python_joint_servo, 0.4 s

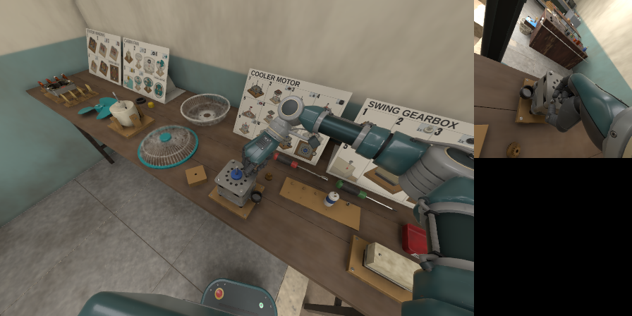R joints 85 30 -90 88 130 -79 -88, 452 23 116, -6 13 -99, -75 64 13, 6, tips 17 32 106, 18 63 108, 6 44 74, -10 41 65, -22 40 58. Torso joints 646. Base. Camera 130 13 564, 63 13 -76, 20 -98 0
arm.servo_j([1.476, 0.522, -1.579, 1.534, 2.264, -1.374, -1.542])
arm.gripper.move(0.006)
arm.move_thumb(0.017, 0.032, 0.106)
arm.move_index(0.018, 0.063, 0.108)
arm.move_middle(0.006, 0.044, 0.074)
arm.move_ring(-0.010, 0.041, 0.065)
arm.move_little(-0.022, 0.040, 0.058)
torso.move(0.646)
base.move(0.000, 0.000, 0.000)

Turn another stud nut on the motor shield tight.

arm.servo_j([1.532, 0.277, -1.626, 1.371, 2.157, -1.822, -2.232])
arm.gripper.move(0.007)
arm.move_index(0.018, 0.062, 0.108)
arm.move_ring(-0.010, 0.040, 0.066)
